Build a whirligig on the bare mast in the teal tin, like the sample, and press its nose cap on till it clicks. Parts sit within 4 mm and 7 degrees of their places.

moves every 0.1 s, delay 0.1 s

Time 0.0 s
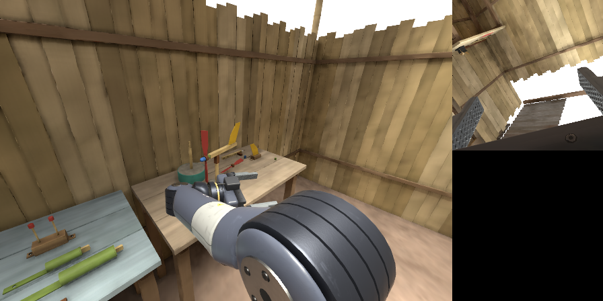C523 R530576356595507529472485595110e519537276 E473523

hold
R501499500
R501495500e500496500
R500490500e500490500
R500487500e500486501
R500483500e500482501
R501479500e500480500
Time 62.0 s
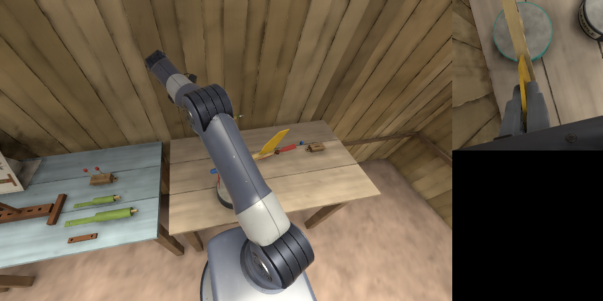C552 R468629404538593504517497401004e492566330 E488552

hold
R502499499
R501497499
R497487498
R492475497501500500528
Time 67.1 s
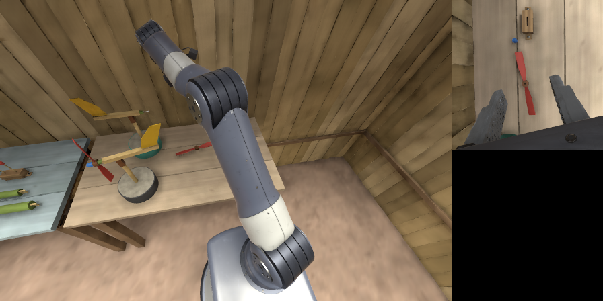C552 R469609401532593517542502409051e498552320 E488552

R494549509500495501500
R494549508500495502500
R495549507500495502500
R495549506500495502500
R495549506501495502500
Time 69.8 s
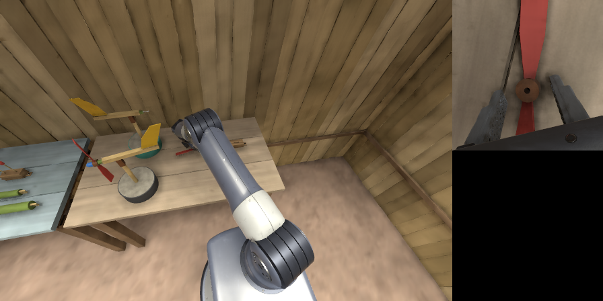C552 R461702413516594529566512426051e486591341 E488552

hold
R501499499500500500460
R501499499500500500460
R500499500500500500460
R500499500500500500464
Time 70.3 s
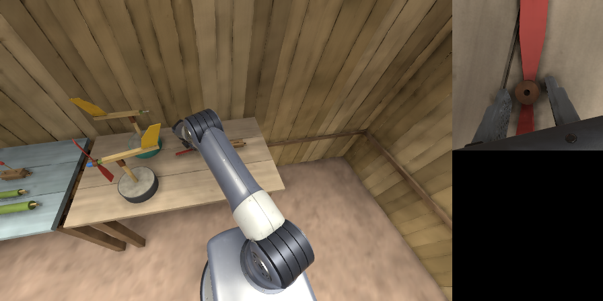C552 R461702413516594529566512426036e486592341 E488552

R501499499
hold
R501497499
R499485500500499502500
R496472502499498505500
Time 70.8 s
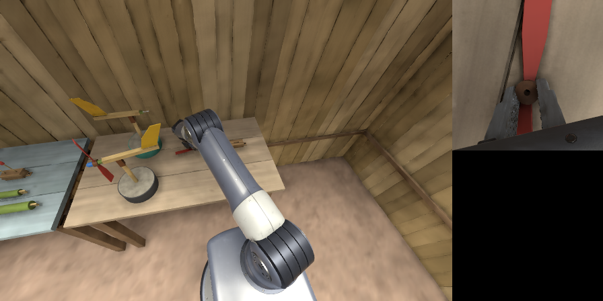C552 R461702413516594529566511426023e486591341 E488552

R491468505498497511500
R485470508497495516500
R482471509497494518500
R480472509498495518500
R479472509499495519500
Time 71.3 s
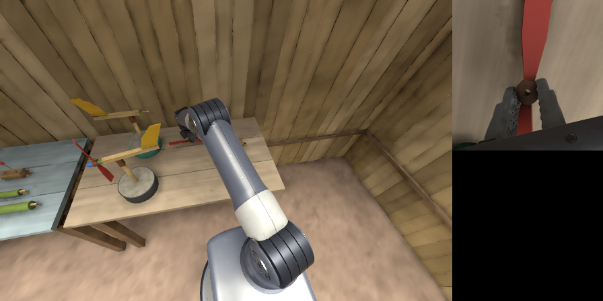C552 R454687416493596526567523430023e492581340 E488552

R479473508499494519500
R480472508499494519500
R480472508499494520500
R480473507500495520500
R481473506500495519500
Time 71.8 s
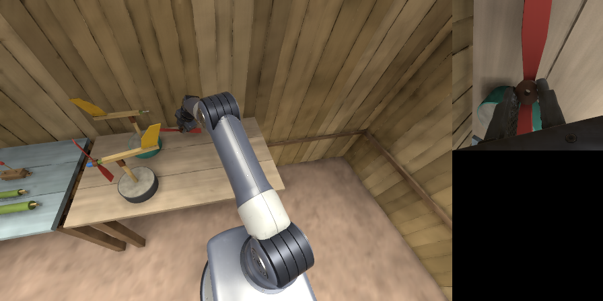C552 R443672422458588522562545436023e498578342 E488552

R482473506501495519500
R483474505501495519500
R482473505501495519500
R483473504501495519500
R484473503502496520500
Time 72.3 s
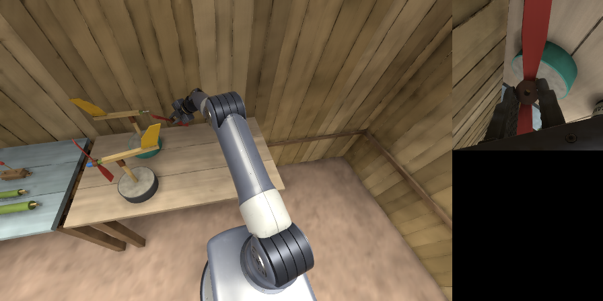C552 R433658426429568518548565441023e502579344 E488552

R485474502502496519500
R485475501502496519500
R485476501502496520500
R485478500502496519500
R486480499503497517500
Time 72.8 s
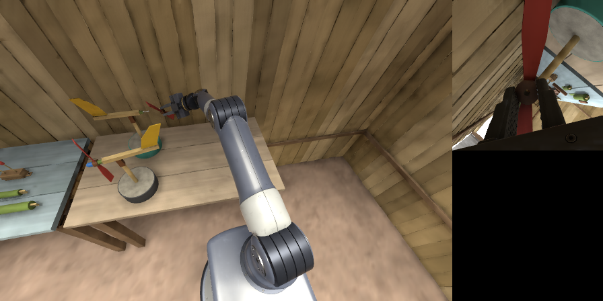C552 R423645427409538514526581447023e503585347 E488552

R487485497502498514500
R490490497502498510500
R496495498501499505500
R500497499
hold
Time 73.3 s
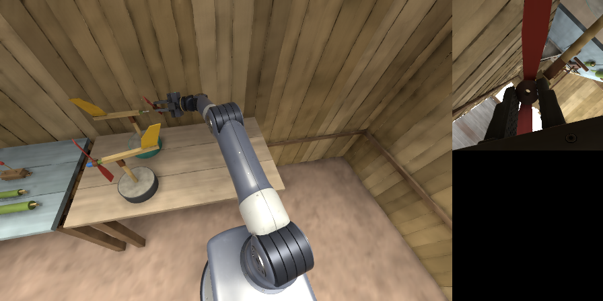C552 R417639427402517511510587451023e502591349 E488552

hold
hold
R500501497
R500502495500500501500
R500502495
R500502495
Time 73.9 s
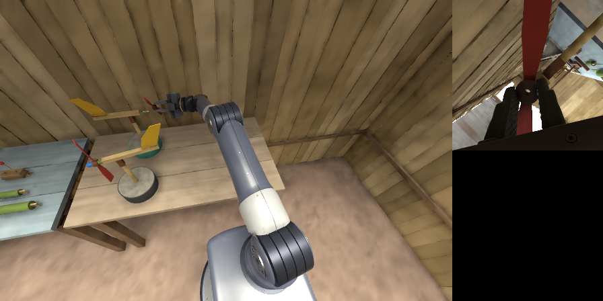C552 R417639426402517511509586451023e501590349 E488552

R499501494500501500500
R499501494
R498501495
R498502496500500501500
R498502496
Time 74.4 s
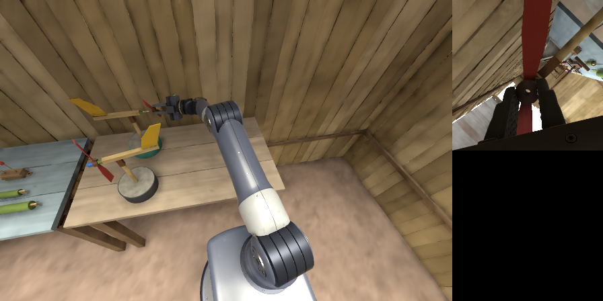C552 R416641424402517512508586450023e501589348 E488552

R497501496
R496500496
R496500497
R497499498
R498499498
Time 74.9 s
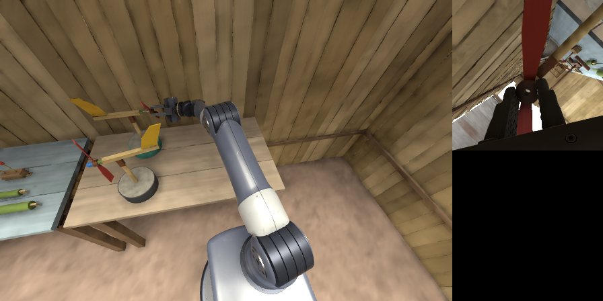C552 R414642422402516512508587450023e499589347 E488552

R498499498
R497499499
R497498499
R496498498
R495499498
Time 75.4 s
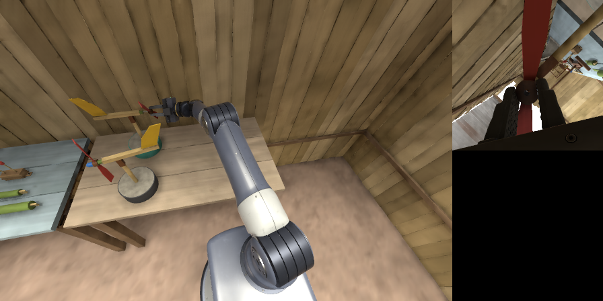C552 R412642422402516512508586450023e498590347 E488552

R496499498
R497499498
R496499498
R496499499
R496499499
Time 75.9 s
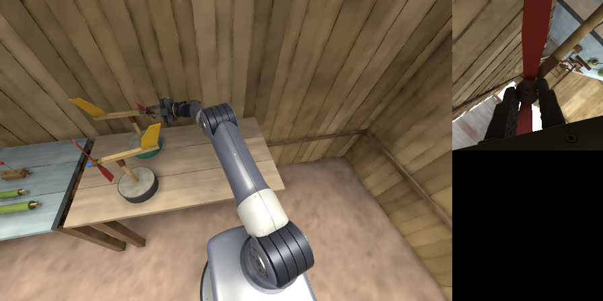C552 R409642421402516512508587450023e497590346 E488552

R496499498
R496499498
R496499498
R497499499
R498499499
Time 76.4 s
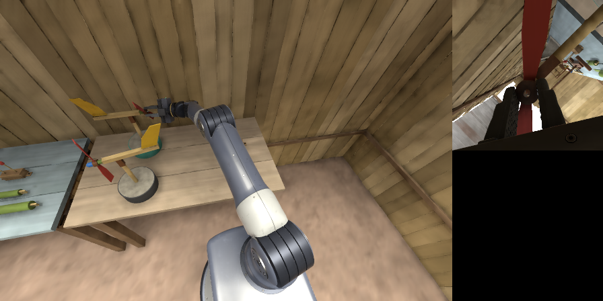C552 R406642421402516512508587450023e495591346 E488552

R499499499
R499499498
R498499498
hold
hold
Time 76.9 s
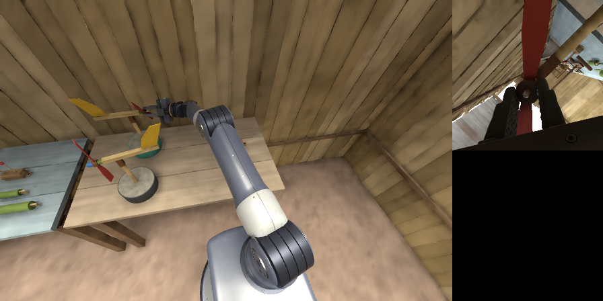C552 R405642421402516513507587450023e495592346 E488552

R501499499
hold
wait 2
R501499499
hold
hold
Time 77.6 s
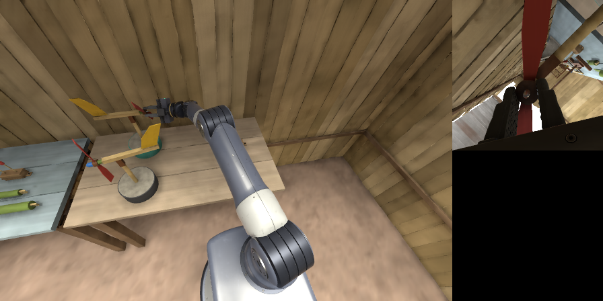C552 R405642421402516512508587450023e495592346 E488552

hold
R501499499500500500519
hold
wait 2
R502498499500500500506
R511497498501500500500
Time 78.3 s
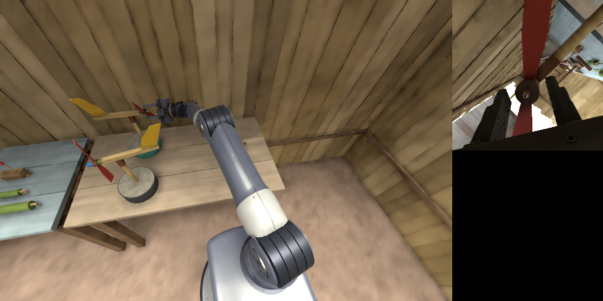C552 R405642421402516512508586450042e495592346 E488552

R524497497502500499500
R533502497504498495500
R536509497507496489500
R537514498509495486500
R537517499510495485500
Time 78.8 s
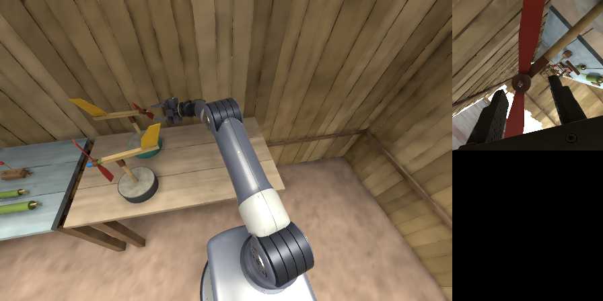C552 R418644420403523511516588456048e501584346 E488552

R536519500510494485500
R535519501510494485500
R534520501510495486500
R534520500510495486500
R535520501509494485500
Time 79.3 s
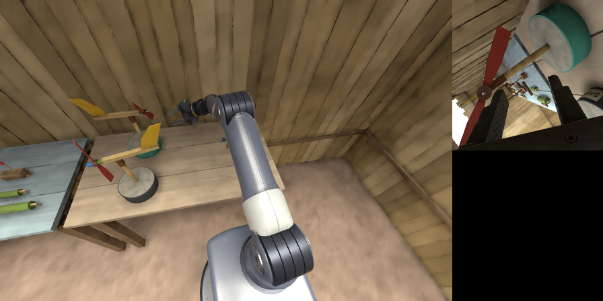C552 R437654420412547508544586476048e509579347 E488552

R535520501509494485500
R535520502510495485500
R535520502510495485500
R534520502509494485500
R535520503509494485500
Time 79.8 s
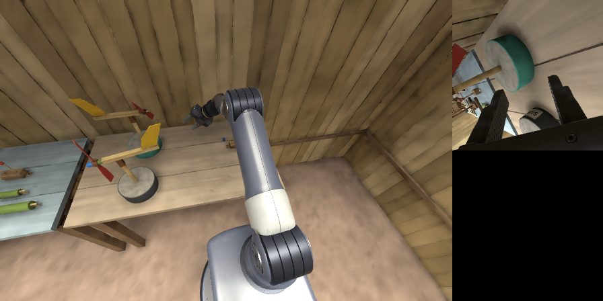C552 R456665421428568510568573496048e514576347 E488552

R535519503509494485500
R535519503509494485500
R535519503509494486500
R535520504509494485500
R534519504508494485500
